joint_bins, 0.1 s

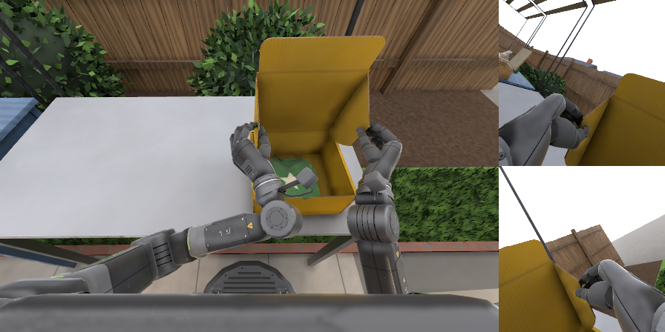R joints -17 12 -3 141 -44 -39 112, 413 -272 280, 95 25 -16, 30 -88 38, 1, tips 17 50 124, 22 68 128, 2 66 128, -12 74 122, -27 77 110. L joints 27 1 -72 113 -73 -100 127, 417 -24 283, 96 -23 -16, -28 -88 -39, 3, tips 18 -44 122, 19 -60 126, 6 -64 127, -12 -74 121, -28 -76 110. Torso joints 330. Base. Head 0 54. Camera 68 -1 631, 57 0 -82, 0 -100 0

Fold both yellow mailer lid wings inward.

125 127 129 129 127 130 129 0 128 128 128 128 128 128 128 128 128 128 128 128 128 128 128 127 127 127 129 126 127 127 0 128 128 128 128 128 128 128 128 128 128 128 128 128 128 128 128 128 128 128 128 128
